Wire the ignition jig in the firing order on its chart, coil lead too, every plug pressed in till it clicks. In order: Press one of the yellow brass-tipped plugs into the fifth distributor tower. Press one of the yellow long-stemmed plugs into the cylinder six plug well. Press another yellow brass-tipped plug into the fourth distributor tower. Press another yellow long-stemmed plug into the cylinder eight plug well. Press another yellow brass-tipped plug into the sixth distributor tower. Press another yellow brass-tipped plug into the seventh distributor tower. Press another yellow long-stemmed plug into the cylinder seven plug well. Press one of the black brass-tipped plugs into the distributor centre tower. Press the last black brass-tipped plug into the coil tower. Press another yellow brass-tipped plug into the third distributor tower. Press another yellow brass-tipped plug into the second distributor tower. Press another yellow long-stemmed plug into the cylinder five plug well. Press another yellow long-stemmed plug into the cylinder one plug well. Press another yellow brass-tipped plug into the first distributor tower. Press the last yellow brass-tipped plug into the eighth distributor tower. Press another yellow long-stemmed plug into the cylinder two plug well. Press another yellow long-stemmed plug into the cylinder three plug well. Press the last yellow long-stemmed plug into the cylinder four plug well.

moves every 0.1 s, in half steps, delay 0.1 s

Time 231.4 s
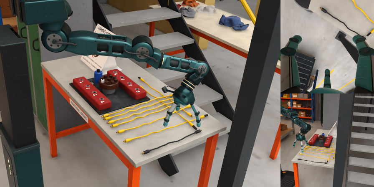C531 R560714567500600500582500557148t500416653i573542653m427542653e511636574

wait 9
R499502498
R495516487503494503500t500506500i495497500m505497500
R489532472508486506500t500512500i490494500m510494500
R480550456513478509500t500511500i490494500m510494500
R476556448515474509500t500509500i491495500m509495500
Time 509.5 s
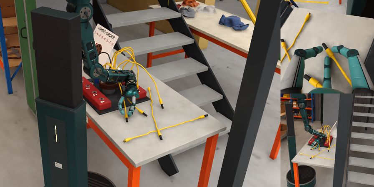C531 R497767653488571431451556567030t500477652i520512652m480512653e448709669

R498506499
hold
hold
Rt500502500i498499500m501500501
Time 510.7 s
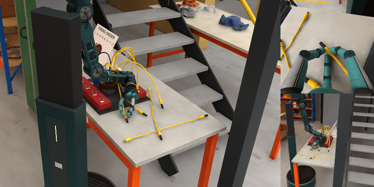C531 R497769653488571431451556567014t500486652i514508653m487508653e448709669

Rt500510495i484491491m516491490
Rt500508495i482490489m518489488
Rm519489488
Rt500503499
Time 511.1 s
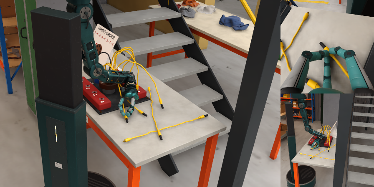C531 R497769653488571431451556567003t500498646i512507651m488507651e448709669

Rt500501500m518489488
Rt500496502i488493493m513493492
Rt500486505i498499498m501499498
Rt500480507i506503501m493504501
Rt500483505i507504501m492505501
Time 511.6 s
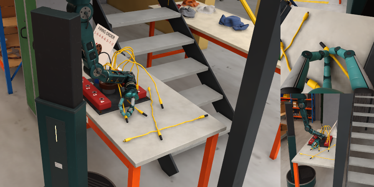C531 R497769653488571431451556567006t500494647i513507651m488507651e448709669

Ri507504502m492505502
Ri504502501
Ri501501501m493504502
hold
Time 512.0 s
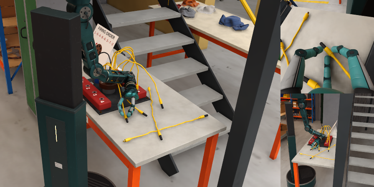C531 R497769653488571431451556567026t500478652i520511652m483510652e448709669

R500500500m493504502
R500498500m493504502
R500498500m493504502
R500498500
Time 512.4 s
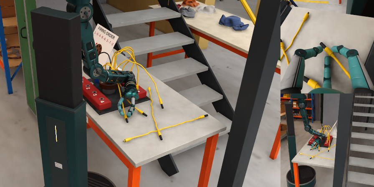C531 R497768653488571431451556567028t500477652i520511653m481511652e447709668

R500498500
hold
Rm497502501
hold
Rm498501501
hold
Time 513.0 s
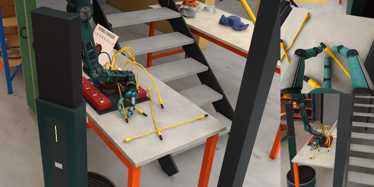C531 R497768653488571431451556567030t500477652i520511653m479512653e447709668

Rm499501501
hold
Rm499500501
hold
R500502500501500496500m500500501
R498502499501500489500
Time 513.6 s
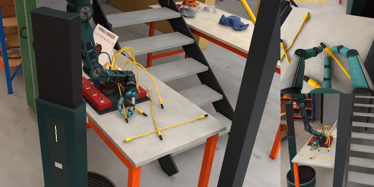C531 R497768653488571431451556567030t500477652i520511653m479512653e447709668

R497504497501500481500m499500500
R495506495504500474500
R494508493504500468500m499500500
R494510493503502466500
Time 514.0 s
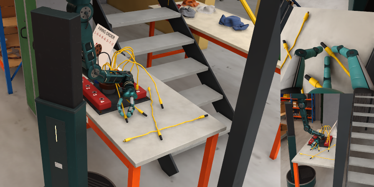C531 R496769653497573432458561568028t500477652i520511653m481511653e444710666

R494510493502502468500
R495508495503502472500
R497508495503500479500m496502501
R497508495502500485500
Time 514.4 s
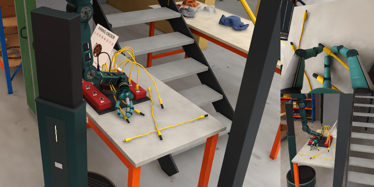C531 R496770652513574434474567570027t500477652i520511653m483510652e439710662

R499508496501500489500m495503502
Rt500504500i497498500m501499501
Ri497498501m502499501
Rt500504500m502499501
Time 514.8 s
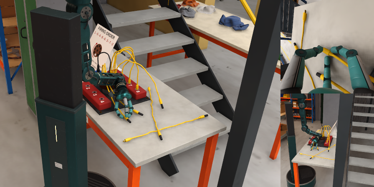C531 R495770651520573435480568570024t500478652i517510652m482510651e437711661

Rt500504500i498499501m502499501
Rt500501500i499500500m500500501
Rt500505498i493496497m506496497
Rt500510494i486492491m513492492
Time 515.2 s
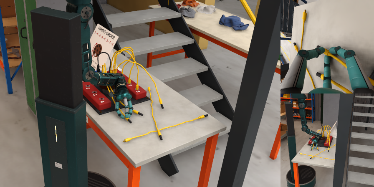C531 R495771651520573435480568570016t500483652i514508652m486508652e437711661

Rt500514492i481489487m519489488
Rt500511494
Rt500511495i481489488m519489489
hold
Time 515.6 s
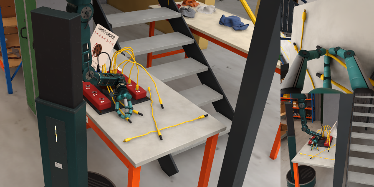C531 R495771651520573435479568570011t500488649i512507651m487508651e437711661

hold
hold
R499498502504500507500
R497492503510498514500
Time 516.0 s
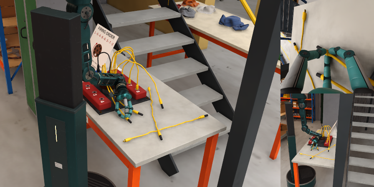C531 R495771651519573435479568570010t500488650i512507651m487508651e437711661

R495488505516498523500
R494484508519496526500
R492484510520496528500
R492486510520496528500
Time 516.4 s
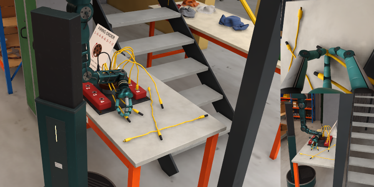C531 R494768653508582444468555577010t500488650i512507651m487508651e435711659

R494488510520496530500
R494490508522494529500
R494492510522496529500
R492496508522496527500
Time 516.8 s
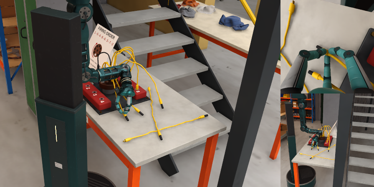C531 R492766655492590457456536582010t500489650i511507651m486508651e434711658

R494500508519496524500
R494502508516496523500i482490489m519489488
R496502507513498517500t500507497i487492492m516491491
R496502507509500512500t500503499i493496496m511494494
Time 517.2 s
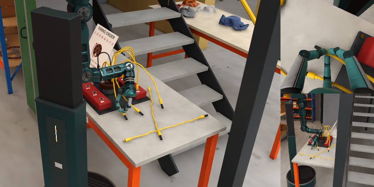C531 R491765656478592467449518584009t500489649i510506650m485508652e436711659

R497502503506500507500t500499501i497498499m507496497
R499502502
R500502500t500500501
Ri496498498
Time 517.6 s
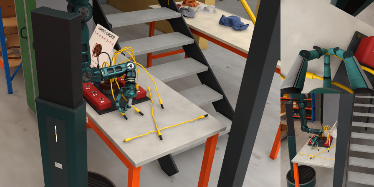C531 R490765657474592470448513585009t500489650i510506651m487508652e437711660

Rt500501500m506496497
Ri495497498
Rt500501500m507496497
Rt500498500i499499499m503498498
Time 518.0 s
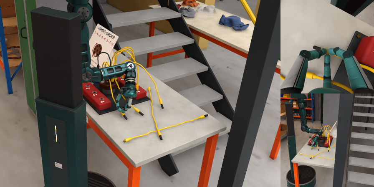C531 R490766657474592470448513585008t500489650i510506651m488507652e437711660

Rt500492501i506503500m496502500
Rt500487502i510506501m492505501
Ri511506501m491505501
Ri507504501
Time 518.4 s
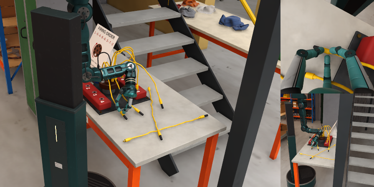C531 R490766657474592470448513585023t500479652i516509652m483510652e437711660

hold
hold
hold
R500498500
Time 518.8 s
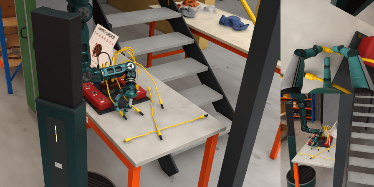C531 R490766657474592470448513585032t500476652i521512652m479512652e437711660

R500496500
R500494500
hold
R500498500
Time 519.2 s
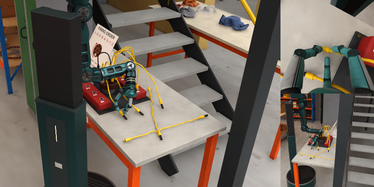C531 R490765657474592470449513585032t500476652i521512652m479512652e437711659

hold
hold
R498500501499494496500
R496502499497486490500
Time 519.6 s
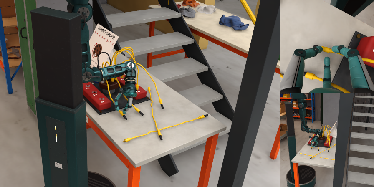C531 R490765657475592470448513585032t500476652i521512652m479512652e437711659

R493504498495480483500
R493506498494476479500
R493506498494472477500
R493506498496472476500
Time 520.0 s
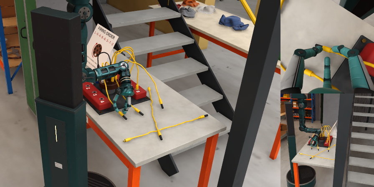C531 R490766657491593464438523575032t500476652i521512652m479512652e430711655

R495506497495472474500
R495508497496474476500
R493506498494476479500
R493506498495480483500
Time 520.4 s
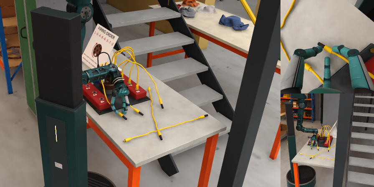C531 R489767656514591462430537561032t500476652i521512652m479512652e421709647

R496504499497486488500
R499504498498492494500
R500502500499496496500
hold
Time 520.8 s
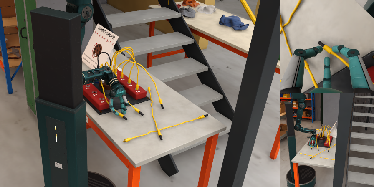C531 R489767656524589461428543554032t500476652i521512652m479512652e418708641

hold
hold
hold
hold
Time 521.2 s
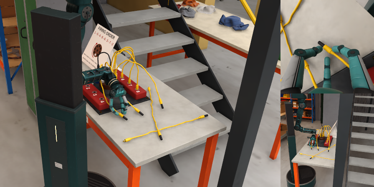C531 R489768656525589461428544554032t500476652i521512652m479512652e418708641

hold
R501502498503506497500t500498500i502501500m498501500
R501504496509512494500
R498508494512520491500
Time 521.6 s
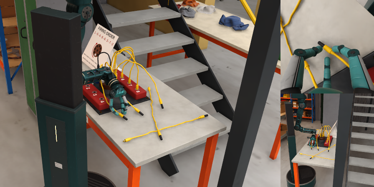C531 R489768655525589462430544556034t500475652i522513652m478513652e418708641

R498510492514524490500
R498512492512522491500
R501512496509518494500
R502508501505508495500
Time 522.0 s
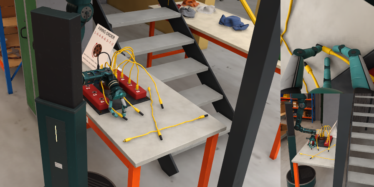C531 R489770654526590466442543570036t500474652i523513652m477513652e417708642

R506506507501500498500
R506504509
R508504508498496501500
R506504507498496499500m498501501
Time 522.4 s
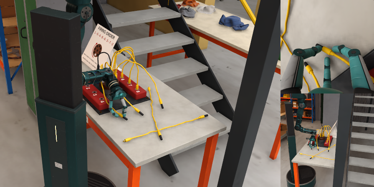C531 R489770655527590467444543571034t500474652i522513651m478512652e418708643

R506504507i502501502
Rm497502502
hold
hold
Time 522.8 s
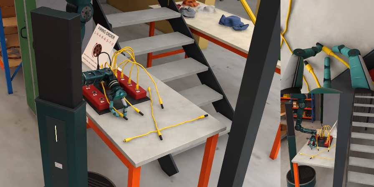C531 R490770656528590466444544570034t500474652i522513652m478512652e419708643

R501504504
R499502504t500503500i499500501m501500501
Rt500508500i494496500m506496500
R499502502t500512500i490494500m510494500
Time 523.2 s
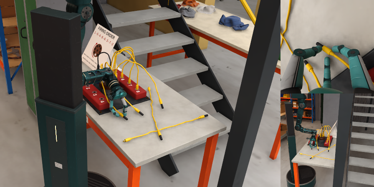C531 R490770656528590466444544570032t500475653i521512653m479512653e419708643

Rt500503498i496498498m504498498
R500500500t500503497i494496496m503498497
R504492499503500503500
R508480498506504507500t500509498i491495497m505497499
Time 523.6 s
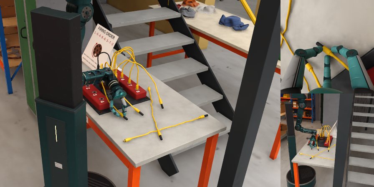C531 R490770656528590466443544570023t500477652i518510652m486508650e419708643

R508476498510506508500t500508498m505497499
R508478498512508507500t500507498m506497498
R507482496510510508500i493496497m507496496
R509484494510510508500i491495496m509495495
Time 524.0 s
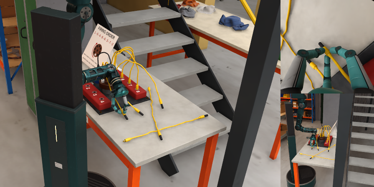C531 R491766656521594472445535575015t500485650i515508652m487507651e418708645

R509486494510508508500t500503499i490495495m510494495
R509486494510506506500t500504498i489494494m511494494
R505490497t500505498i488494494m511494493
Ri487494493m513493493
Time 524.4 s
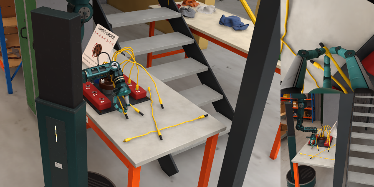C531 R493763655515596477447527581013t500486650i514508651m488507650e418709648

R500500500t500506498i486493493m514493492
Rt500506497i485493492m515492491
Rt500507497i484492491m516492490
Ri483492491m516492490
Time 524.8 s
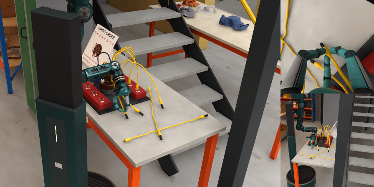C531 R493763655515596477447527580012t500486650i514508651m488507650e418709648

Ri483492490m517491489
R500506500t500507496i482492490m518491489
R500512500t500506497i486494493m514493492
Rt500502499i495498498m505498498
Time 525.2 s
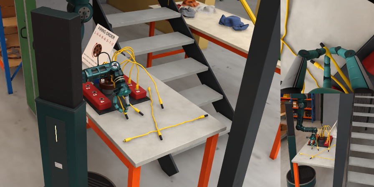C531 R493763655516596477447527580012t500487650i514508651m488507650e418709648

R500504500t500499500i501500500m499500500
Rt500498500m499501500
R501504498i501500500
R503504495
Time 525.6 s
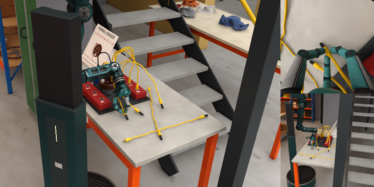C531 R493764655516596477447528580016t500485650i515509652m486508651e418709648

R503504495
hold
Ri499500499
Rt500497501i498499499m500500501
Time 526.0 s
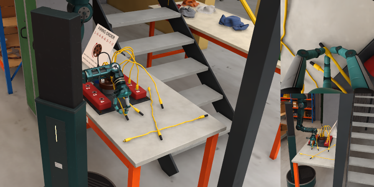C531 R493765654515596477447527580016t500485650i516509652m486508650e418709649

Rt500503499i491495496m507496497
Rt500510496i483490491m514492492
Rt500513494i481489489m518490489
hold
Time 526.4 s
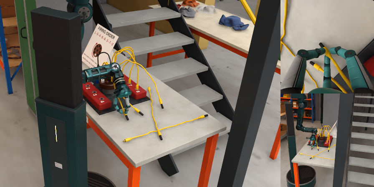C531 R493765654516596477447528580013t500486650i513508651m487507650e418709649

hold
Rt500505497i491495495m509495495
Rt500499500i499500500m500500501
Ri501500500m499501500
Rt500498500i501501500m499501500
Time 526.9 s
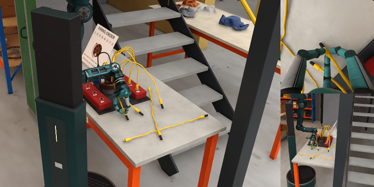C531 R493765654516596477447528580014t500485650i514508651m487507651e418709649

Rt500498500i501501499m499501499
Rt500498500
hold
hold
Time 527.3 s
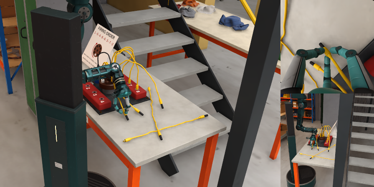C531 R493765654516596477447528580018t500483650i515509651m485509651e418709649

Ri501501501m498501501
Rt500499501
Rt500498501i502501501m497501501
Rt500497502i503501501m497502501
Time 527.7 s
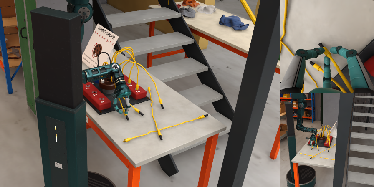C531 R493765654516596477447528580020t500482650i516509651m484509651e418709649

Rt500497501
Rt500497501i502501501
Rm499501501
hold
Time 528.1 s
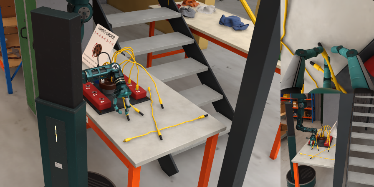C531 R493765654516596477447528580026t500479652i518511652m481511652e418709649

Ri501501500
hold
hold
R504504499
R506506498t500501501i499499501m502499500
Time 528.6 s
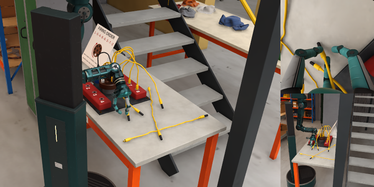C531 R493765654516596477447528580028t500478652i520511652m480511653e418709649

R506504498t500504501i494496501m505497500
Ri496498500
Rt500506500i494497500m505497500
Rt500504498i496498498m504497498
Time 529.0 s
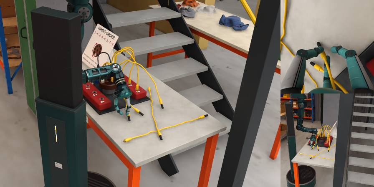C531 R494766654515596477447527580023t500480653i516509653m483510653e418709649

R500502500t500510495i488493494m513493493
Rt500516491i482490488m521488487
Rt500519490i482490488m522487486
Ri489493492m521488487
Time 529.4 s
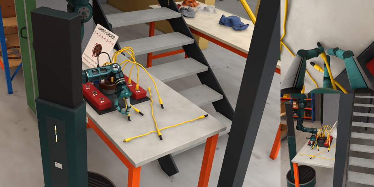C531 R494766654516596477447528580010t500483652i505503648m486508652e418709649

Rt500509496i491495495m514492491
Rt500493504i509505507m495503504
Rt500494503i507504505m497502502
Rt500503499i498499500m506496497
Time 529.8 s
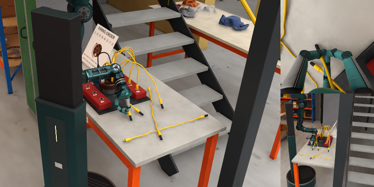C531 R494766654516596477447528580000t500490650i504502647m491505650e418709649

Rt500500501i504502502m499501501 B500500500
Rt500503499i497498499m503498499
Rt500505498i492496496m507496496
Rt500503498i495497497m505497497
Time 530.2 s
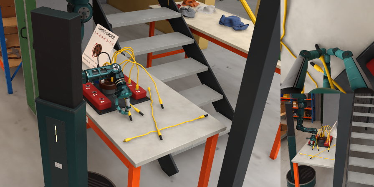C531 R494766654516596477447528580004t500488651i508505650m491505650e418709649

Rt500494501i506503501m495503501
Rt500486503i514508503m487507503
Rt500487503i514508503m487508503
hold
